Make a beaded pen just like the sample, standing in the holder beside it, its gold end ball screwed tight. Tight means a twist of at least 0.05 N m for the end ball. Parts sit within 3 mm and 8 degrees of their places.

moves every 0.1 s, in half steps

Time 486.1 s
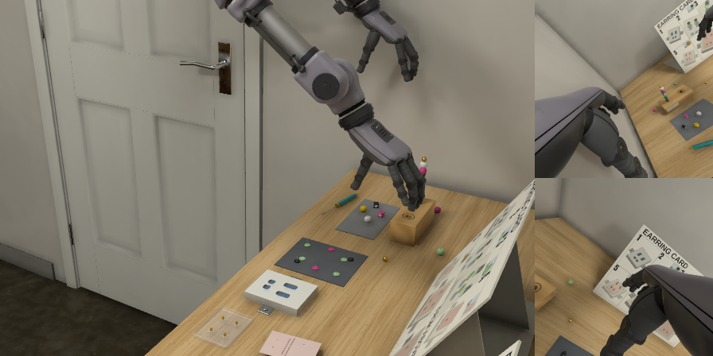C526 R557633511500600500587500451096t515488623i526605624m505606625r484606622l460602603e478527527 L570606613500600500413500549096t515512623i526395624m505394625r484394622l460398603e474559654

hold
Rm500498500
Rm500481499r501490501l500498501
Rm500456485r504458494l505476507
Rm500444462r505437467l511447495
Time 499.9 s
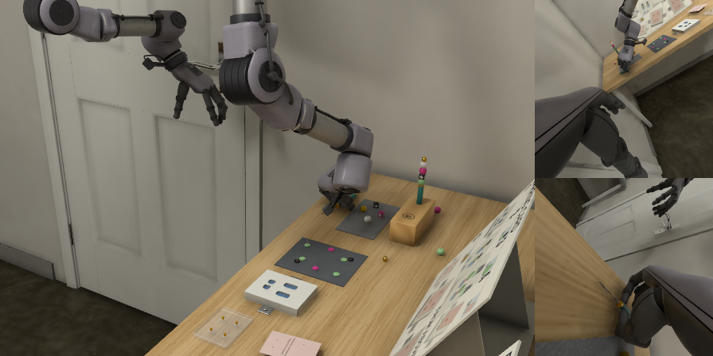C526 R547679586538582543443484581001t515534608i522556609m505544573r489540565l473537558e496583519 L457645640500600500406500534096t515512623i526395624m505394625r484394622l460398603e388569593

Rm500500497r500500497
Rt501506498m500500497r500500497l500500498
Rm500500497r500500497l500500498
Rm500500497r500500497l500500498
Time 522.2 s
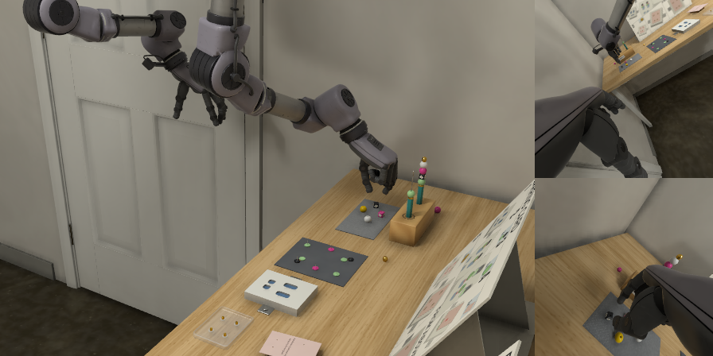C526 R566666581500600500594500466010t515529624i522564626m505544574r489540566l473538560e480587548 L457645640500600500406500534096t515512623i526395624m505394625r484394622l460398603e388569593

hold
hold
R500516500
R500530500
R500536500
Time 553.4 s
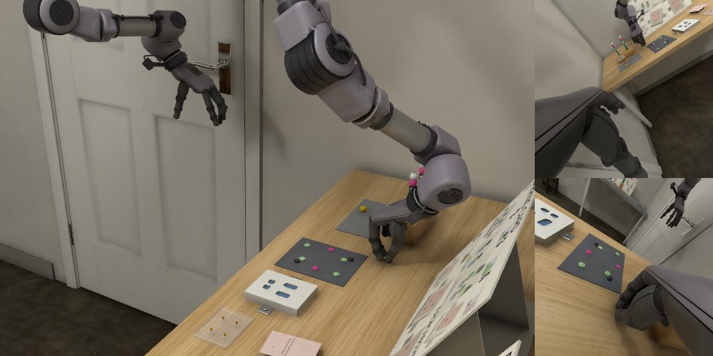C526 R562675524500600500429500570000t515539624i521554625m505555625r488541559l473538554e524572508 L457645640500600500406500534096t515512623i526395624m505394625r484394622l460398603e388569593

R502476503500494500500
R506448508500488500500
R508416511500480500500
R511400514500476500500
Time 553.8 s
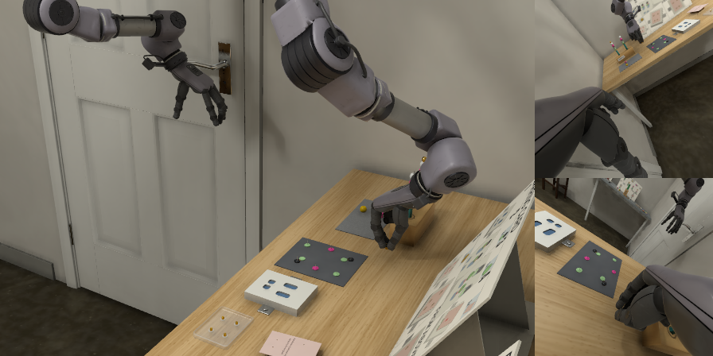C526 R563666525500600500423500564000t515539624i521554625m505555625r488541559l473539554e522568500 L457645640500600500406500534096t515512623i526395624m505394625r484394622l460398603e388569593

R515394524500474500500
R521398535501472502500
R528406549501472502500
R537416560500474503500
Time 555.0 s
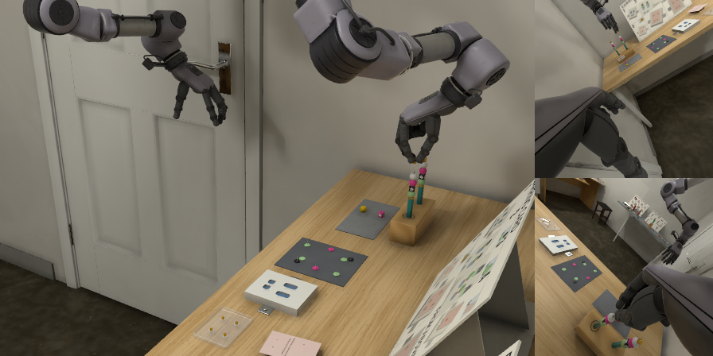C526 R578632548500600500405500530000t515539624i521554625m505555625r488541559l473539554e534567507 L457645640500600500406500534096t515512623i526395624m505394625r484394622l460398603e388569593

R498502501
hold
hold
hold
R503510500
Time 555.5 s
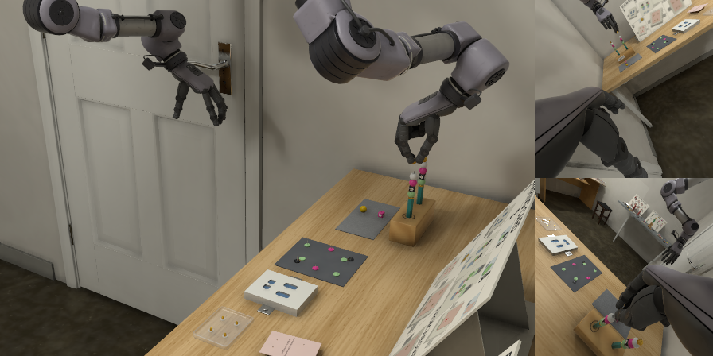C526 R577632548500600500405500530000t515539624i521554625m505555625r488541559l473539554e534567507 L457645640500600500406500534096t515512623i526395624m505394625r484394622l460398603e388569593

R504522499
R504524502
R503516500
R500512500
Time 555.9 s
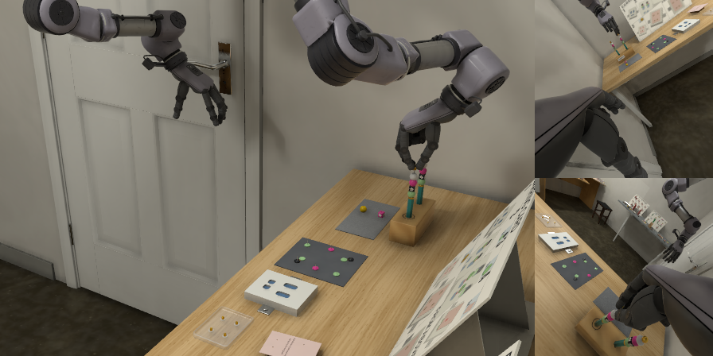C526 R578636549500600500405500530000t515539624i521554625m505555625r488541559l473539554e533569511 L457645640500600500406500534096t515512623i526395624m505394625r484394622l460398603e388569593

R500510500
hold
hold
hold
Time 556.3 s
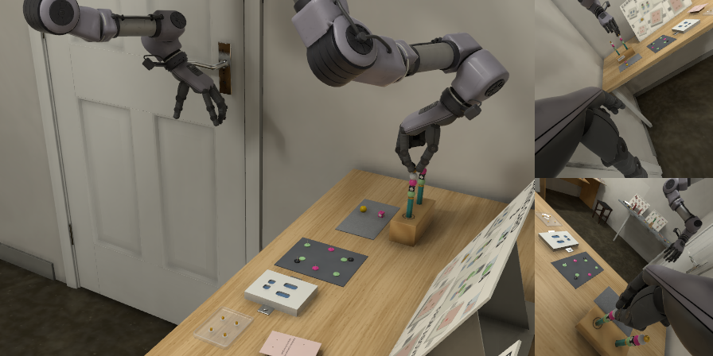C526 R578637549500600500405500530000t515539624i521554625m505555625r488541559l473539554e533570511 L457645640500600500406500534096t515512623i526395624m505394625r484394622l460398603e388569593

hold
R499502498500546500500t499507498m500496498r500501499l500501499
R499502498500594500500t499508498
R496500495500620500500t500508498l500501499
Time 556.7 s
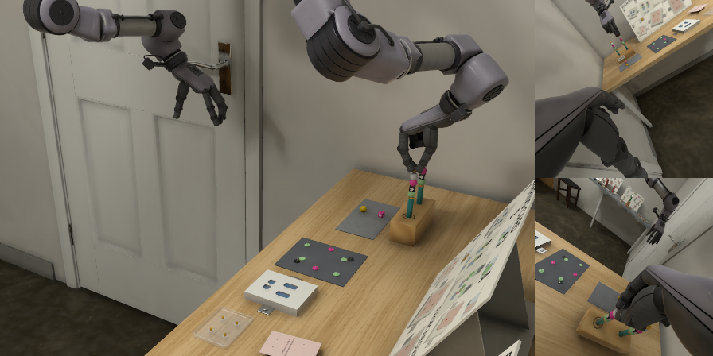C526 R578637549500600499418501557000t514539624i521554625m505555625r488542558l472539553e532565503 L457645640500600500406500534096t515512623i526395624m505394625r484394622l460398603e388569593

R496502501502620499500l500500499
R497502502503620500500r500500499
R497502500503618500500
R497502500503600500500
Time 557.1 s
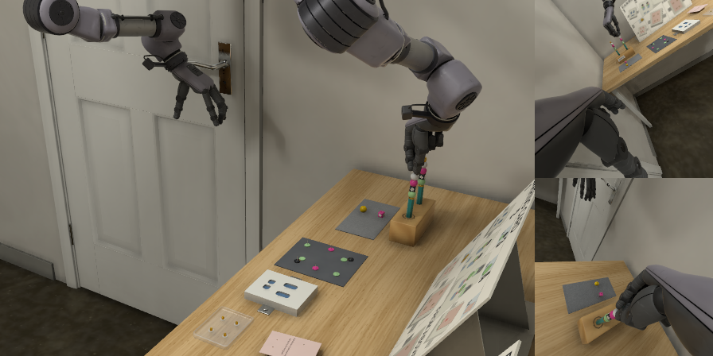C526 R578637548500600498487502599000t514539625i521554625m505555625r488542557l472539552e528548484 L457645640500600499406500534096t515512623i526395624m505394625r484394622l460398603e388569593

R497502502503576498500
R498502504503564498500
R497502502502558499500
R497502502502558499500
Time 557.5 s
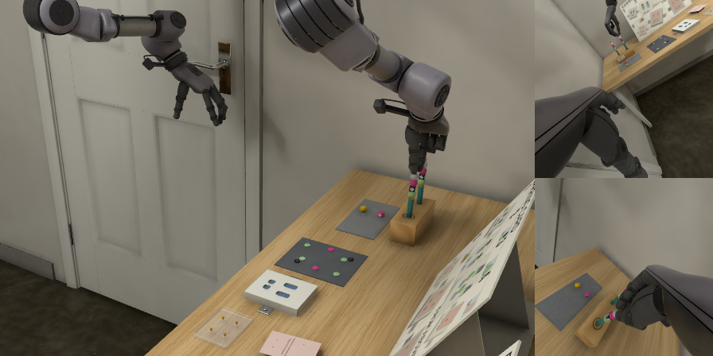C526 R578637549499600499539501592000t514539625i521554625m505555625r488542557l472539552e519547479 L457645640500600500406500534096t515512623i526395624m505394625r484394622l460398603e388569593

R500502503502560499500
R500502503502562499500
R498502501499564498500
R498502501499582498500t502508498m500495498
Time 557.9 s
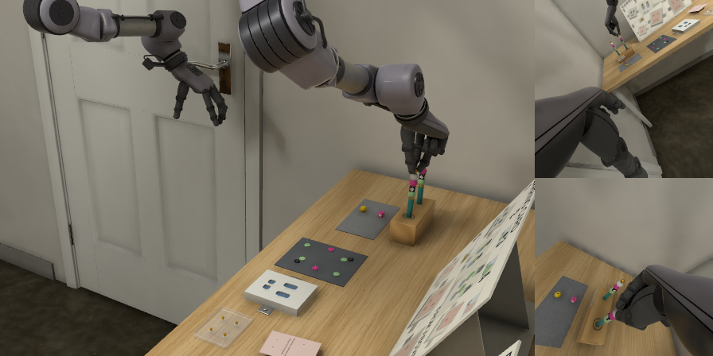C526 R578637549499600499575501567000t514539625i521554625m505555625r488542557l472539552e506555482 L457645640500600500406500534096t515512623i526395624m505394625r484394622l460398603e388569593

R498502501499604498500
R500502503500618497500
R501502502500620497500
R503502500499620498500
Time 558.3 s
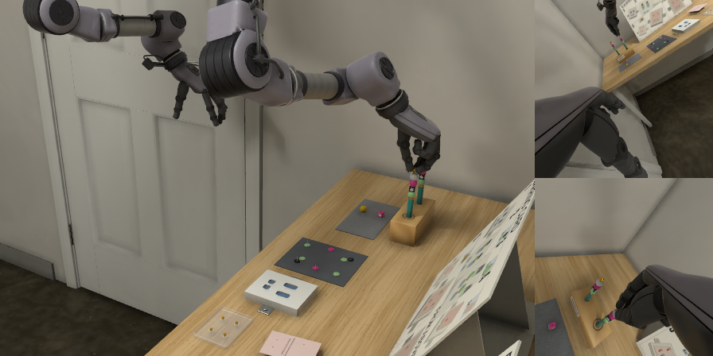C526 R578637549500600501600500492000t515539625i521554625m505555625r488542557l472539552e490572498 L457645640500600500406500534096t515512623i526395624m505394625r484394622l460398603e388569593

R501502502497620500500
R501502502498622501500
R500502500498622501500
R500502500497622500500
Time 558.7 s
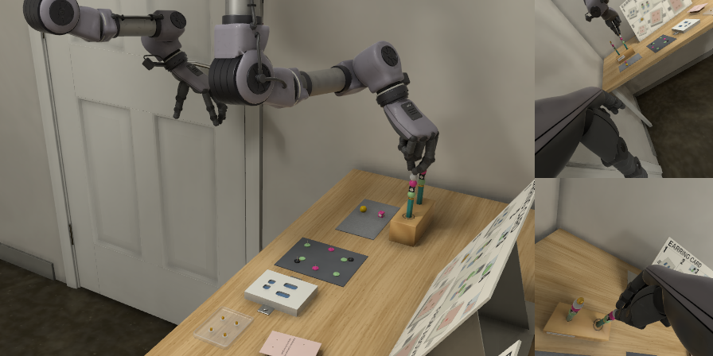C526 R578637549500600501560501420000t515539625i521554625m505555625r488542557l472539552e491584522 L457645640500600500406500534096t515512623i526395624m505394625r484394622l460398603e388569593

R500502500497606500500t501506498i500498500m500496498
R498502501498526501500t500502499i500499500m500499499
R497502500498442501500t500499500i500500499m500501500
R493504498498394501500i500500499
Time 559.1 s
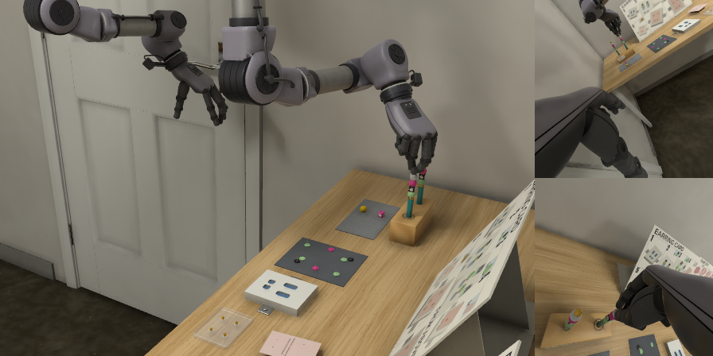C526 R578637549500600501549500413001t515538625i521555625m505555625r488542557l472539552e495586529 L457645640500600500406500534096t515512623i526395624m505394625r484394622l460398603e388569593

R497502500498380501500t500499500i500501500m500501500
R500502500500378500500i500501500m500502500
R497502500502382499500t500497500i500503500m500504500
R497500500502378499500t499493499i501507500m500508500r500499503l500499502
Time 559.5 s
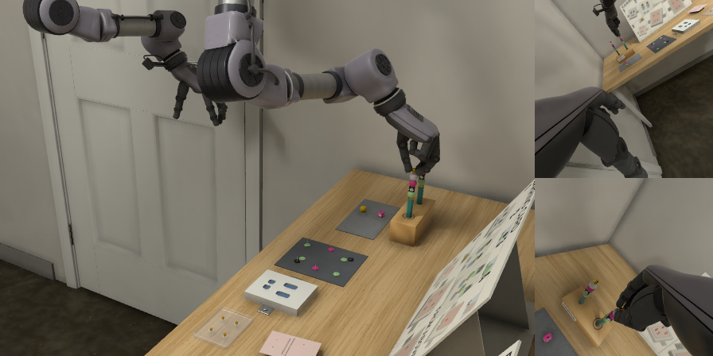C526 R578638549499600499598501478005t516536625i521557625m505558625r488542557l472539552e488577507 L457645640500600499406500534096t515512623i526395624m505394625r484394622l460398603e388569593

R497498500502378499500t499492499i501508500m500507500r500499505l500499504
R500498500503378500500t500496499i500504500m500503500r500498506l500499505
R499498498503384500500m500499500r500499505l500499505
R500496500503406500500t500502500i500499500r500500504
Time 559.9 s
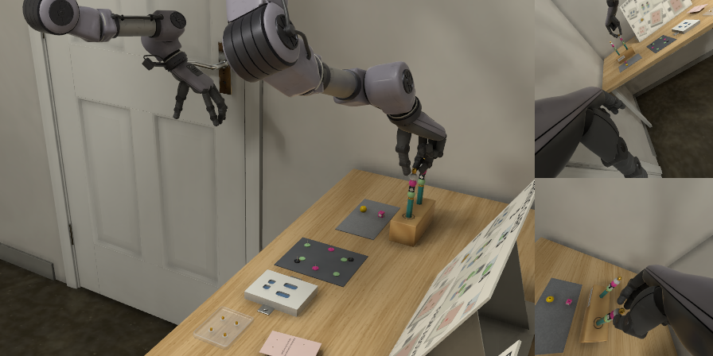C526 R577638549500600499581501558017t515530624i522563625m505563625r489540563l473538557e500560485 L457645640500600499406500534096t515512623i526395624m505394625r484394622l460398603e388569593

R500498500503426500500
R500500500503438500500l500500501
R500500497501440502500r500500501
R502498499501440502500
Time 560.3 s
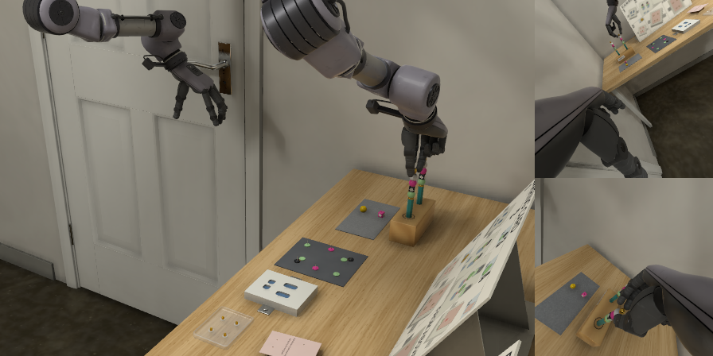C526 R577638548500600499540500592015t515532624i522562625m505562625r489540566l473538559e514550479 L457645640500600500406500534096t515512623i526395624m505394625r484394622l460398603e388569593

R503498500501440502500
R503498500500440500500
R500498500498436501500
R500500500500418503500
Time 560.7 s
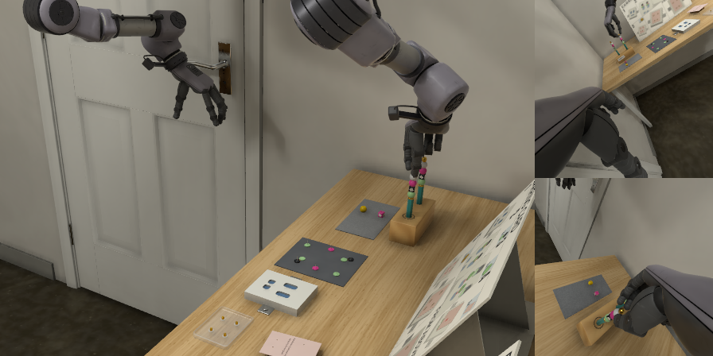C526 R577638548501600499498501600015t515532624i522562625m505562625r489540566l473538559e525546481 L457645640500600500406500534096t515512623i526395624m505394625r484394622l460398603e388569593

R501498502501396502500
R501498502501382502500
R501498502500378503500t500501500i500499500m500499500
R501500502500380503500t500504500i500496500m500495500
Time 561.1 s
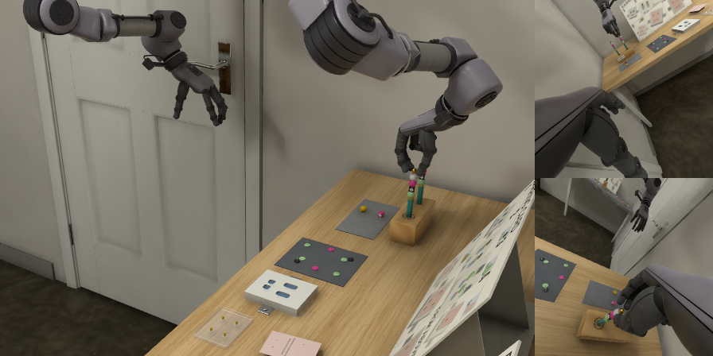C526 R577638548501600501426500568014t515532624i522562625m505561625r489540566l473538559e531560495 L457645640500600500406500534096t515512623i526395624m505394625r484394622l460398603e388569593

R501498502498388501500
R501498502497426502500t500504500i500496500m500495500
R500498500497470502500t500504500i500496500m500495500
Rt500504500i500496500m500495500
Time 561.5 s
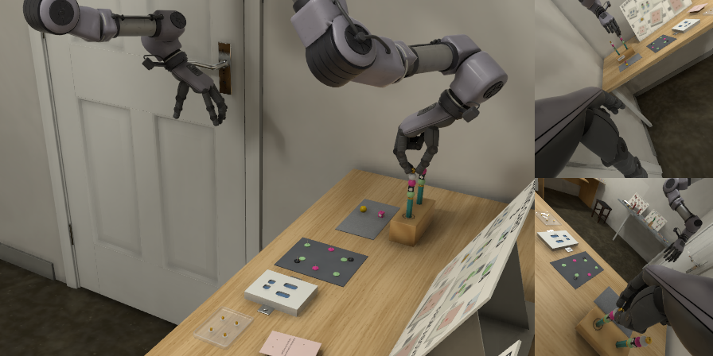C526 R577638548500600501405500530005t515536624i521557625m505555626r489540566l473538559e533569511 L457645640500600500406500534096t515512623i526395624m505394625r484394622l460398603e388569593

Rt500499500i500495500m500497500
Rt500501499i500499499m500499499
Rt501507498i500498499m500498498r500500499l500500499
Rt501509497r500500497l500500497
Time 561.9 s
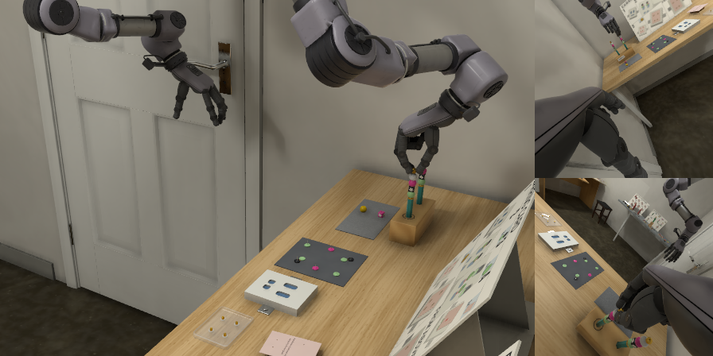C526 R577638548500600500405500530003t515537624i521556625m505554625r489540566l473538559e533570511 L457645640500600500406500534096t515512623i526395624m505394625r484394622l460398603e388569593

R500500500500532500500t501506499i500499500
R500500500500578500500t500504499i500498499r500500497
R499500496500610500500t500504499i500497499m500497499r500500497l500500498
R497500500500620500500t500506498l500500498
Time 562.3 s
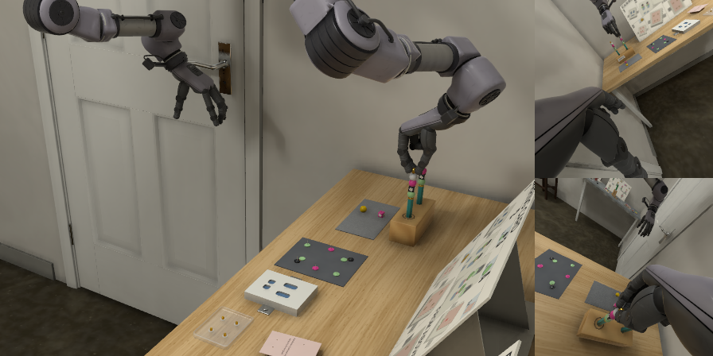C526 R578638548500600499435501576002t514538624i521556625m505555625r489540562l473538556e532562499 L457645640500600499406500534096t515512623i526395624m505394625r484394622l460398603e388569593

R497500502502620499500t501507498i500497499m500496499r500500497l500500498
R498500501502620499500l500501498
R498500501502604499500r500501498
R497500502504580499500r500501498l500501498
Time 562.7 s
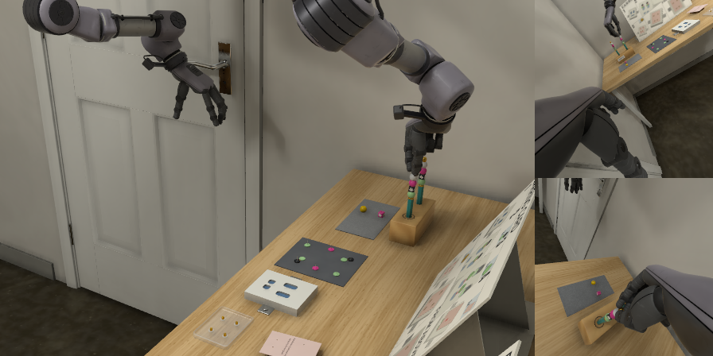C526 R577638548499600498505502600002t514538624i521556625m505554625r488541559l473539554e526547482 L457645640500600499406500534096t515512623i526395624m505394625r484394622l460398603e388569593

R498500504503566498500
R498500501502560499500
R498500504502560499500
R500500503502560499500
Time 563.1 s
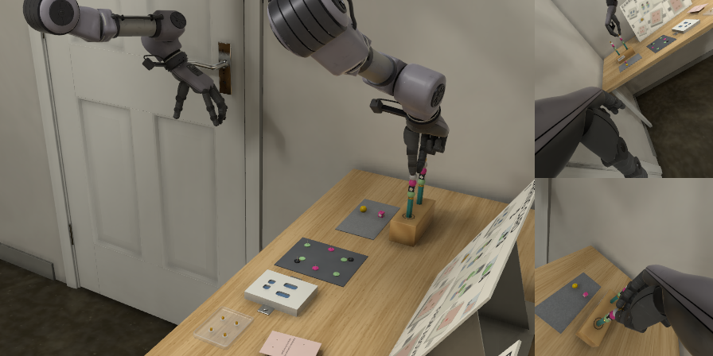C526 R577638549499600499541501591002t515538624i521556625m505554625r488541558l473539552e517549479 L457645640500600500406500534096t515512623i526395624m505394625r484394622l460398603e388569593

R498500501500560497500
R500500503500560497500
R500502503500578497500
R500500503499600498500
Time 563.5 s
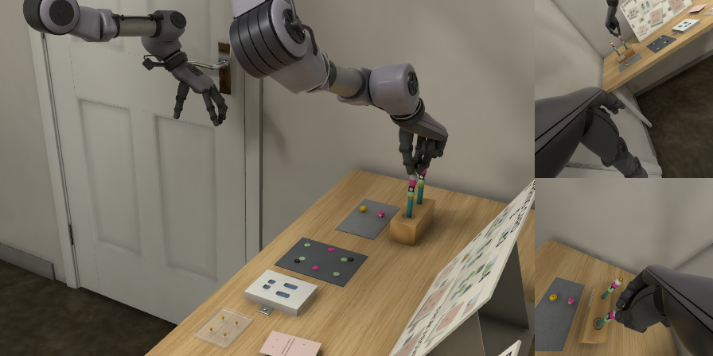C526 R577638549499600500582501557002t515538624i521556625m505554625r488541558l473539552e503558484 L457645640500600500406500534096t515512623i526395624m505394625r484394622l460398603e388569593

R500500503499614498500
R502500503500620497500
R504500502499620498500
R503500500499622498500
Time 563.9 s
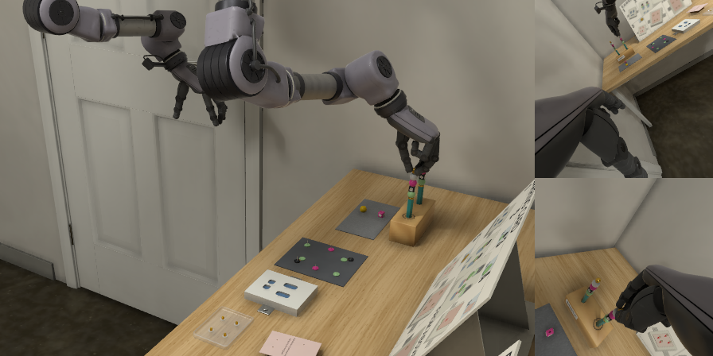C526 R578638549499600500599501488002t515538624i521556625m505554625r488541558l473539552e489575503 L457645640500600500406500534096t515512623i526395624m505394625r484394622l460398603e388569593

R501500502499622498500
R501500502497620500500
R501500502498622501500
R503500500498618501500t502506498r500501499l500501500
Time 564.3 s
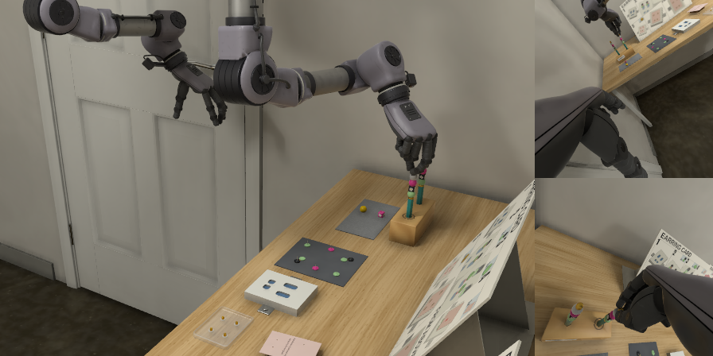C526 R578638549500600501558501419002t515538624i521556625m505554625r488541558l473539552e493585526 L457645640500600500406500534096t515512623i526395624m505394625r484394622l460398603e388569593

R502500499497556500500t501503499i500499499m500499499
R500500500497466500500t499500500i500501500m500501500r500499500l500499500
R493502498497402502500t500499500r500499501l500499500
R496500498498382501500i500501500m500501500
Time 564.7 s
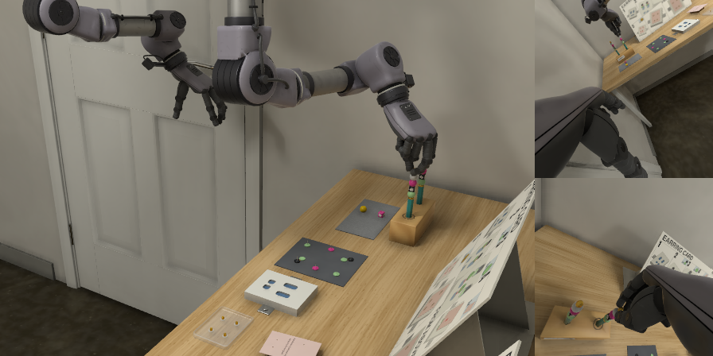C526 R578638549499600499570500428004t515536624i521557625m505555625r488541558l473538552e493585526 L457645640500600500406500534096t515512623i526395624m505394625r484394622l460398603e388569593

R500498500500378500500t500499500m500502500
R500498500502382499500t500498500i500502500m500503500
R498498501502380499500t499495500i500504500m500506500r500500501l500500501
R498498501503380500500t500495500m500506500r500499504l500499504
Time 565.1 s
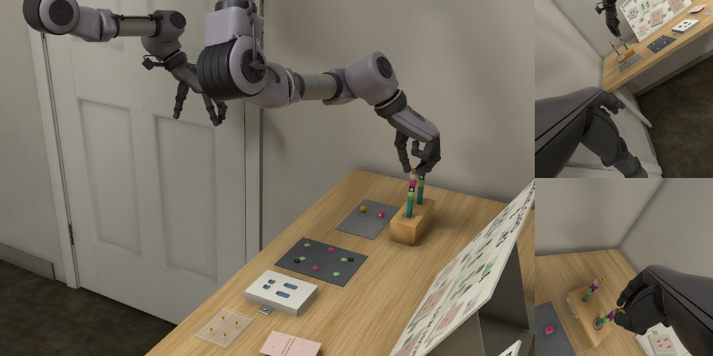C526 R577638549500600498600500504011t515533624i522560625m505559625r488541559l473538553e488575503 L457645640500600499406500534096t515512623i526395624m505394625r484394622l460398603e388569593

R497498500503378500500t500498500m500504500r500499506l500499505
R499498498503382500500r500499506l500499505
R499498498503398500500
R502496499503422500500r500500502l500500502
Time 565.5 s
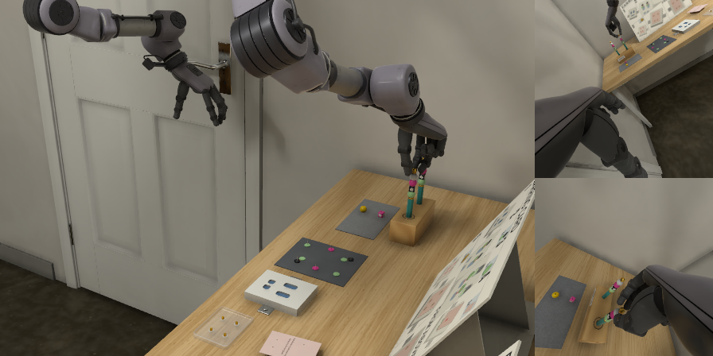C526 R577638549500600499574501567014t515532624i522562625m505562625r489540565l473537558e503558483 L457645640500600499406500534096t515512623i526395624m505394625r484394622l460398603e388569593

R502498499503436500500r500500501
R502500499501440502500
R502500499501442502500
R501498502501442502500
